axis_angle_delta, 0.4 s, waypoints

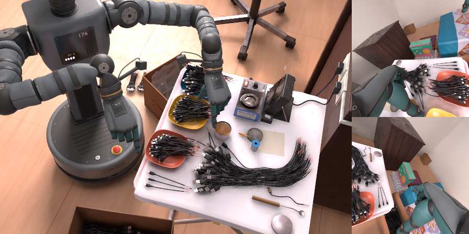R 449 31 263, 0 0 -100, 100 0 0, 72, tips 15 -12 123, 15 106 124, 6 44 75, -10 40 67, -21 39 60. L 434 305 189, 0 -14 -99, -100 9 -2, 72, tips 15 12 123, 15 -106 124, 6 -44 75, -10 -40 66, -21 -39 60. Camera 1026 -131 1218, -49 27 -83, 45 89 2

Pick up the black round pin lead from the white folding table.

right position: 0.0 0.0 0.0; rotation: 0.98 -0.06 0.19 0.1; gripper: 7.2; thumb: 0.0 0.0 0.0; index: 0.0 0.0 0.0; middle: 0.0 -0.1 0.1; ring: 0.0 0.0 0.0; little: 0.0 0.0 0.0
left position: 2.3 -0.2 -0.6; rotation: -0.08 0.25 0.96 2.5; gripper: 7.2; thumb: 0.0 0.0 0.0; index: 0.0 0.0 0.0; middle: 0.0 0.1 0.1; ring: 0.0 0.0 0.0; little: 0.0 0.0 0.1
